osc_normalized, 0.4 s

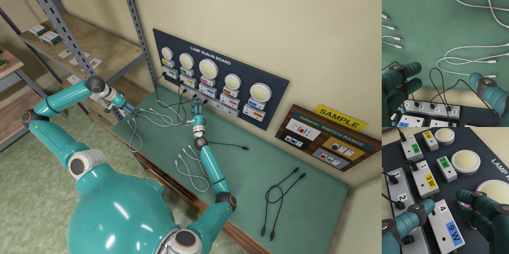R 627 151 231, 70 68 24, 5 -38 92, 26, tips 0 -22 146, 12 21 147, -12 21 147. L 382 363 262, 31 -22 -92, 17 97 -17, 60, tips 0 39 146, 12 -38 146, -12 -38 147. Base. Camera 104 -300 1024, 40 38 -83, 61 -79 -7

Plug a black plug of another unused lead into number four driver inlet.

[0.056, -0.579, 0.070, -0.199, -0.214, 0.240, 0.58, 0.000, 0.000, 0.000, 0.000, 0.000, 0.000, 0.000, 0.000, 0.000, 0.000, 0.000, 0.000, 0.000, 0.000, 0.000, 0.03, 0.000, 0.000, 0.000, 0.000, 0.000, 0.000, 0.000, 0.000, 0.000, 0.000, 0.000, 0.000]
